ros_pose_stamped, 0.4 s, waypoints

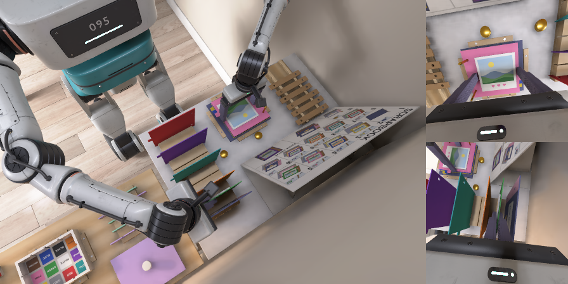R 605 7 127, -3 42 -91, 100 -5 -6, 5. L 395 273 31, 0 0 -100, -5 -100 0, 116. Base. Camera 664 -62 859, -25 22 -94, 57 82 4
right_pose: {position: {x: 0.6046, y: 0.0068, z: 0.1267}, orientation: {x: -0.714, y: -0.666, z: -0.134, w: 0.170}}
right_gripper: {position: 0.0049}
left_pose: {position: {x: 0.3946, y: 0.2730, z: 0.0311}, orientation: {x: 1.000, y: -0.023, z: -0.002, w: 0.001}}
left_gripper: {position: 0.1158}
base: {forward: 0.0000, left: 0.0000, turn_left: 0.000}

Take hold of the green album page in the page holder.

right_pose: {position: {x: 0.5998, y: 0.0070, z: 0.1268}, orientation: {x: -0.710, y: -0.671, z: -0.151, w: 0.152}}
right_gripper: {position: 0.0000}
left_pose: {position: {x: 0.3945, y: 0.2767, z: 0.0567}, orientation: {x: 1.000, y: -0.028, z: 0.001, w: 0.000}}
left_gripper: {position: 0.1118}
base: {forward: 0.0005, left: 0.0002, turn_left: 0.000}
